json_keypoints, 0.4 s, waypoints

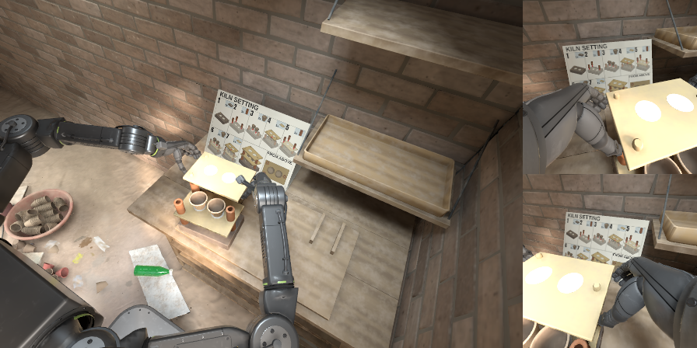R 602 -198 231, -2 61 -79, 100 -1 -4, 67, tips 2 3 103, 11 84 103, 2 81 105, -11 78 102, -23 79 90. L 589 5 233, 6 -60 -80, -99 -16 4, 69, tips 1 1 103, 11 -83 104, 2 -79 105, -11 -78 103, -23 -79 90. Base. Camera 171 -450 897, 58 28 -77, 49 -87 5
{"right": {"points": [604.5, -271.3, 325.7, 558.4, -197.4, 232.5, 645.1, -198.6, 229.1], "thumb": [1.5, 3.5, 103.5], "index": [10.8, 84.4, 103.3], "middle": [1.9, 81.2, 105.0], "ring": [-10.6, 78.3, 102.0], "little": [-23.4, 79.0, 89.9]}, "left": {"points": [582.1, 76.6, 328.7, 545.4, -2.4, 234.9, 633.3, 11.7, 231.0], "thumb": [0.9, 0.7, 103.0], "index": [10.6, -83.4, 103.8], "middle": [1.6, -78.6, 105.2], "ring": [-10.6, -78.4, 102.5], "little": [-22.9, -79.4, 90.0]}, "base": [0.0, 0.0, 0.000]}

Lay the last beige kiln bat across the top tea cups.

{"right": {"points": [537.3, -265.1, 311.0, 493.9, -191.9, 219.1, 565.9, -189.1, 215.7], "thumb": [12.8, 3.8, 105.0], "index": [17.6, 78.0, 105.2], "middle": [3.6, 79.5, 105.2], "ring": [-10.6, 78.2, 102.0]}, "left": {"points": [505.9, 66.1, 314.6, 476.1, -12.7, 221.4, 549.5, -0.9, 217.7], "thumb": [12.8, -0.7, 104.8], "index": [17.7, -77.8, 105.6], "middle": [3.5, -77.9, 105.4], "ring": [-10.6, -78.2, 102.5], "little": [-22.9, -79.3, 90.2]}, "base": [0.0, 0.1, 0.000]}
